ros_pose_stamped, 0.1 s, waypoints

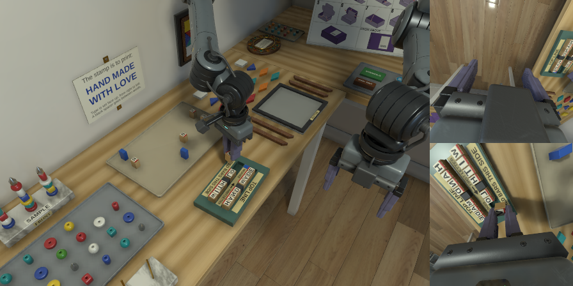R 274 -81 81, 0 0 -100, -25 -97 0, 19. L 330 241 216, 0 0 -100, 0 -100 0, 94. Base. Camera 778 247 725, -56 -43 -71, -60 80 -1
right_pose: {position: {x: 0.2737, y: -0.0814, z: 0.0812}, orientation: {x: 0.992, y: -0.128, z: 0.002, w: 0.001}}
right_gripper: {position: 0.0188}
left_pose: {position: {x: 0.3298, y: 0.2405, z: 0.2159}, orientation: {x: -1.000, y: 0.000, z: 0.000, w: 0.001}}
left_gripper: {position: 0.0940}
base: {forward: 0.0000, left: 0.0000, turn_left: 0.000}

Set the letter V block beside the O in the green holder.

right_pose: {position: {x: 0.2735, y: -0.0646, z: 0.0740}, orientation: {x: 0.999, y: 0.033, z: 0.000, w: 0.000}}
right_gripper: {position: 0.0118}
left_pose: {position: {x: 0.3305, y: 0.2396, z: 0.2159}, orientation: {x: -1.000, y: 0.000, z: 0.000, w: 0.000}}
base: {forward: -0.0005, left: -0.0002, turn_left: 0.000}
